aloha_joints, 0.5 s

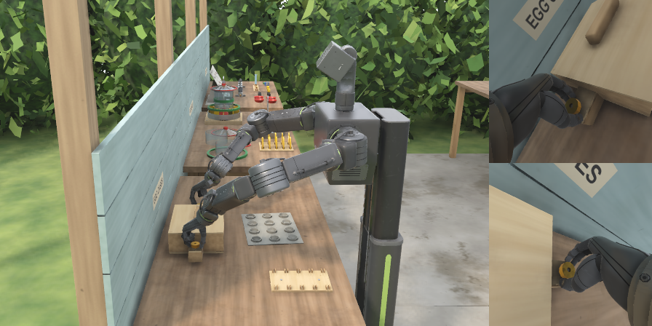R joints 76 41 -104 97 37 -73 103, 564 -215 64, 0 0 -100, 86 -51 0, 30, tips 10 17 104, 20 59 105, 5 60 106, -8 36 47, -18 35 43. L joints 87 37 -120 94 50 -32 56, 559 120 62, -2 1 -100, -88 48 2, 30, tips 13 -18 105, 20 -61 106, 5 -60 105, -9 -34 54, -18 -33 47. Torso joints 785. Base. Camera 437 1704 882, -3 -95 -32, -100 3 0
[1.512, 0.643, -2.087, 1.641, 0.867, -0.550, 0.980, 0.37, 0.013, -0.018, 0.105, 0.020, -0.061, 0.106, 0.005, -0.060, 0.105, -0.009, -0.034, 0.054, -0.018, -0.033, 0.047, 1.323, 0.722, -1.817, 1.685, 0.639, -1.273, 1.805, 0.37, 0.010, 0.017, 0.104, 0.020, 0.059, 0.105, 0.005, 0.060, 0.106, -0.008, 0.036, 0.047, -0.018, 0.035, 0.043, 0.785, 0.000, 0.000, 0.000]

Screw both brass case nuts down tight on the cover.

[1.380, 0.474, -1.903, 1.622, 0.698, -1.328, 1.926, 0.14, 0.013, -0.023, 0.105, 0.020, -0.055, 0.106, 0.005, -0.055, 0.105, -0.009, -0.033, 0.055, -0.018, -0.033, 0.051, 1.503, 0.866, -2.074, 1.635, 0.984, -0.454, 0.735, 0.26, 0.013, 0.022, 0.104, 0.020, 0.054, 0.106, 0.006, 0.055, 0.106, -0.008, 0.034, 0.055, -0.018, 0.033, 0.051, 0.786, 0.000, 0.000, 0.000]
